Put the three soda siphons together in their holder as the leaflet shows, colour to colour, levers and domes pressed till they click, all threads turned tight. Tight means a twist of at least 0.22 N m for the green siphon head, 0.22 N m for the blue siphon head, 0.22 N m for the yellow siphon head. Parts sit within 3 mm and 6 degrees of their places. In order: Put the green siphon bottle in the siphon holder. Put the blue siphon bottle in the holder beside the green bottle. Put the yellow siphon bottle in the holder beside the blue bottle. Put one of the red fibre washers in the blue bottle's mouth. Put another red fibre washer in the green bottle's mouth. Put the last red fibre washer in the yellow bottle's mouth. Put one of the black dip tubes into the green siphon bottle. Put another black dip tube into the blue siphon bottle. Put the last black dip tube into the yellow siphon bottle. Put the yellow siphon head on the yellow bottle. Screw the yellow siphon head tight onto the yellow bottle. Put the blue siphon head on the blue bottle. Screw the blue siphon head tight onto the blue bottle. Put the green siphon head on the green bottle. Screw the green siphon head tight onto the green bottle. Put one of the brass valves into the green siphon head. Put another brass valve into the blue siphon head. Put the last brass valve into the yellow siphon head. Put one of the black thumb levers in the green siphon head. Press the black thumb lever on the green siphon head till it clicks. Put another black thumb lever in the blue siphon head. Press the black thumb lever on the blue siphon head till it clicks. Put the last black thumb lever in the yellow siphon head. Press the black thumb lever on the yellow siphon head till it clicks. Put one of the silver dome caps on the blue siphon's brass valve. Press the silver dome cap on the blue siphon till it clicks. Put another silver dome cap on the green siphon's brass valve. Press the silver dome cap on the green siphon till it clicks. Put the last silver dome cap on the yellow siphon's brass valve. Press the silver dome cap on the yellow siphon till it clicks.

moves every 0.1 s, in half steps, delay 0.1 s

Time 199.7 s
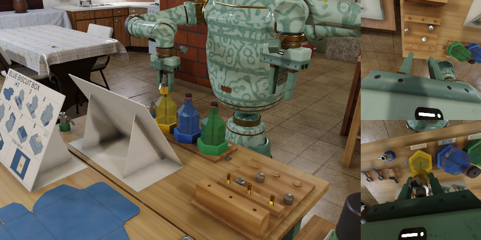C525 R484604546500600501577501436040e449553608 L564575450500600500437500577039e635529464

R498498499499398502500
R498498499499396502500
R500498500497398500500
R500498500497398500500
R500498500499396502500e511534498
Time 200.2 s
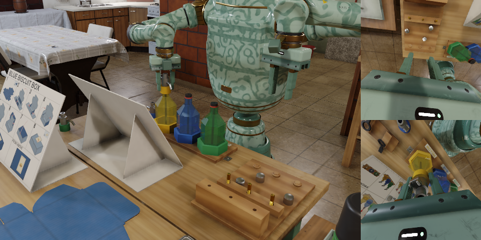C525 R484604546500600501594499535040e451561608 L564575450500600500437500577039e635529464

R501498498499396502500
R500498500499406502500
R500498500497442500500
R500498500497478500500
hold
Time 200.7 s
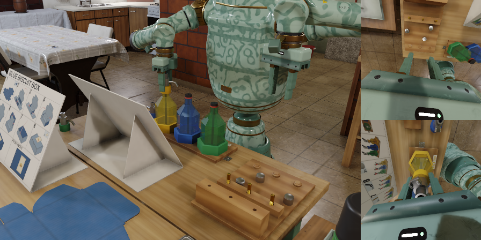C525 R484604546500600501545499589040e454568608 L564575450500600500437500577039e635529464

hold
R501498498499500502510
R501498498499500502504
hold
hold
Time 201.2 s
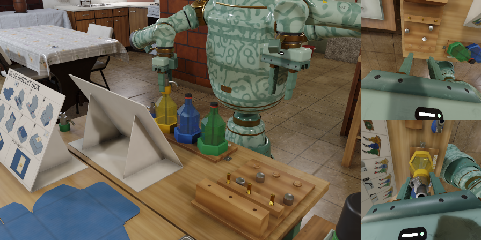C525 R484604545499600501544500590044e454568607 L564575450500600500437500577039e635529464

R499500502498500499540
R499500502500500500540
R502500501500502500540
R503498500500502500526
hold
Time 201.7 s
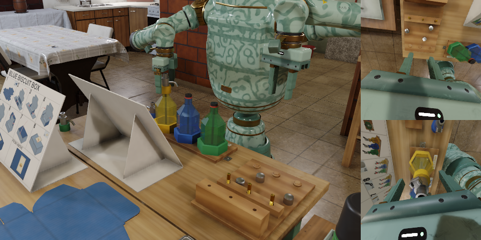C525 R484604545499600500545500589105e454568608 L564575450500600500437500577039e635529464

hold
R499500502500506500500
R499500502500546500500
R502500501500588500500e490478503
R502498501498608499500
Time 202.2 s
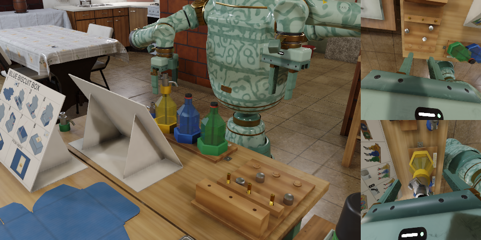C525 R483604546499600501564500577110e453566608 L564575450500600500437500577039e635529464

R500498500498612499500
R500498500501612498500
R502498501501612498500
R502498501500612500500e493472500
R500500500500612500500
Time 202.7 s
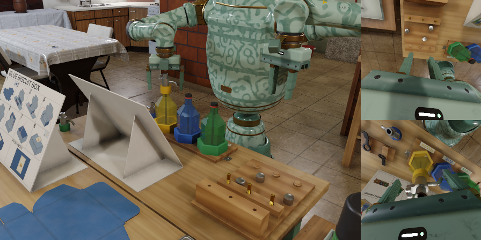C525 R484604546500600501599500483110e450557608 L564575450500600500437500577039e635529464

R500500500500612500500
R500498500500610500500
R502498501500610500500
R502498501500612500500
R502498501500612500500e497476500
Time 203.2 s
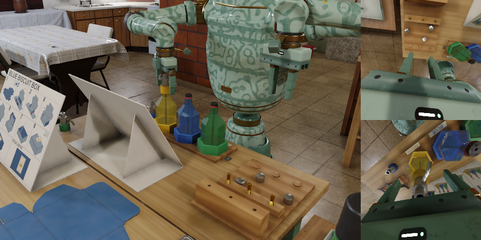C525 R484604545499600501534501406110e449549608 L564575450500600500437500577039e635529464

R500498500498610499500
R500500500498610499500
R500500503500612500500
R502498501500612500500
R500498500500610500500
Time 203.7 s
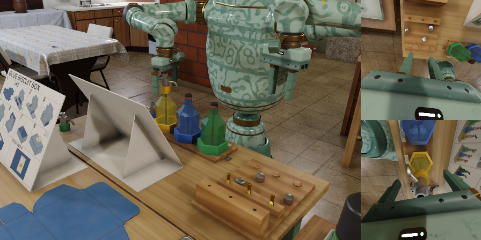C525 R484604546500600500444500417110e448541607 L564575450500600500437500577039e635529464

R500500500501612498500
R502500501501612498500
R502498501500610500500
R502498501500612500500
R500500500500612500500e504478495
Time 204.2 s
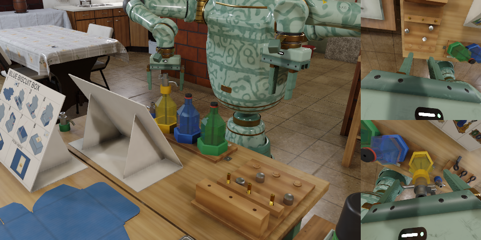C525 R484604545500600501401499517110e449532606 L564575450500600500437500577039e635529464

R499500502500610500500
R499498502498610499500
R502498501500612500500
R502500501500612500500
R502500501500612500460
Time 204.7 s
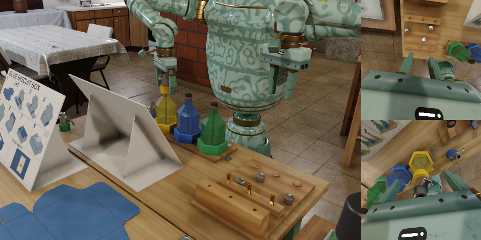C525 R484604546500600501465499594110e451524604 L564575450500600500437500577039e635529464

R502498501500612500460
R502498501500604500460
R500498500499566502475
R500500500499524502500
hold
